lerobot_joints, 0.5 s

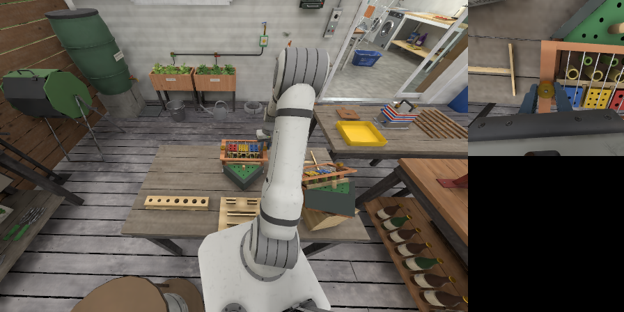R joints 25 33 109 0 37 165, 521 -216 151, 1 -1 -100, 17 99 -1, 28. Torso joints 562. Base. Head -17 50. Camera -3 127 789, 62 -19 -76, -29 -96 0
{"j1.pos": 25.0, "j2.pos": 33.3, "j3.pos": 109.4, "j4.pos": -0.4, "j5.pos": 36.5, "j6.pos": 165.2, "grip.pos": 25, "t1.pos": 562.1, "forward.pos": 0.0, "left.pos": 0.0, "turn_left.pos": 0.0, "pan.pos": -17.1, "tilt.pos": 49.7}

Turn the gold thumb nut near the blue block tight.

{"j1.pos": 24.9, "j2.pos": 33.2, "j3.pos": 109.5, "j4.pos": -0.5, "j5.pos": 36.4, "j6.pos": 102.0, "grip.pos": 39, "t1.pos": 562.1, "forward.pos": 0.0, "left.pos": 0.0, "turn_left.pos": 0.0, "pan.pos": -17.1, "tilt.pos": 49.7}
